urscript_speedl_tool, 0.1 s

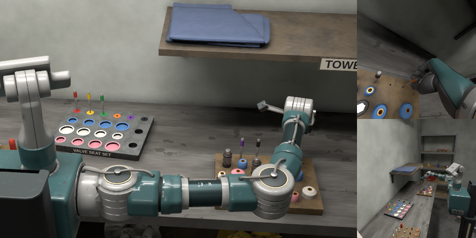R 367 944 1291, 3 100 7, 36 -8 93, 4, tips 15 37 125, 24 56 126, 6 55 125, -10 42 60, -21 41 54. Base. Camera 1058, 1 56 83, 100 -2 0

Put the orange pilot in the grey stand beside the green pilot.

speedl(in_tool([0.108, 0.013, -0.086, -0.08, 0.05, -0.08]), a=5)
rq_move(255)
set_thumb([0.000, 0.000, 0.000])
set_index([0.000, 0.000, 0.000])
set_middle([0.000, 0.000, 0.000])
set_ring([0.000, 0.000, 0.000])
set_little([0.000, 0.000, 0.000])
set_base([0.000, 0.000, 0.00])
